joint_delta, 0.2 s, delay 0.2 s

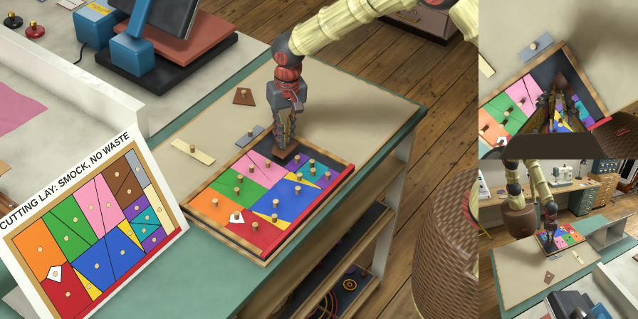R joints -14 14 33 89 0 44 42, 580 141 88, 0 0 -100, -46 -89 0, 12. Torso joints 243. Base. Camera -300 1231 1354, 50 -52 -69, -73 -69 -1

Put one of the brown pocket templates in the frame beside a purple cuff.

R505510508498510482488488 B500500500
